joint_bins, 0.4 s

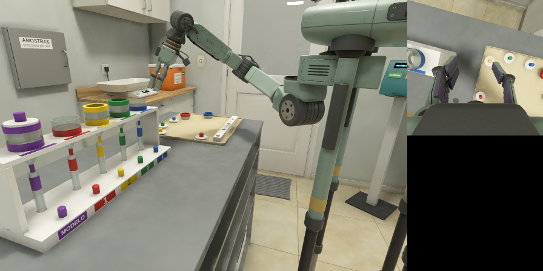R joints 34 105 -59 99 -84 98 -141, 728 185 234, 35 21 -91, 52 -85 0, 72. Torso joints 618. Base. Camera 22 837 343, 56 -77 -32, -80 -59 2

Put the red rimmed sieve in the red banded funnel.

160 112 126 133 114 123 118 153 129 128 128 128
